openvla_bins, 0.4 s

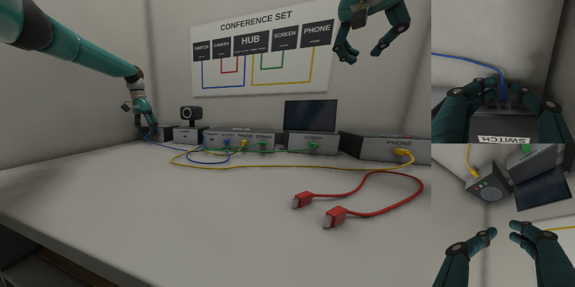R 349 -215 337, 58 50 64, -67 -16 72, 20, tips 0 -19 145, 12 18 147, -12 18 147. L -297 -43 627, 9 95 30, -91 -4 41, 24, tips 0 21 145, 12 -20 147, -12 -20 147. Base. Head 38 12. Camera 981, 0 -98 -21

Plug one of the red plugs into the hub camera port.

128 128 128 128 128 128 40 128 128 128 128 128 128 128 128 128 127 121 124 128 128 128 52 128 127 128 128 129 128 128 129 128 128 128 128 128 128
